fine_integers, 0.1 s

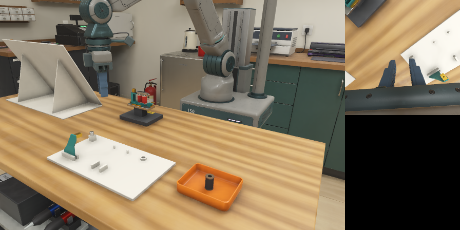R 589 -147 150, 0 0 -100, 56 83 0, 25. Base. Camera 1090 413 353, -79 -50 -36, -54 84 1
58923,-14743,14989,-9103,-30015,4,2474,0,0,0

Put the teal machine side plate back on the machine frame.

62233,-14071,14445,-2000,-31348,-11,2474,-4,-5,2
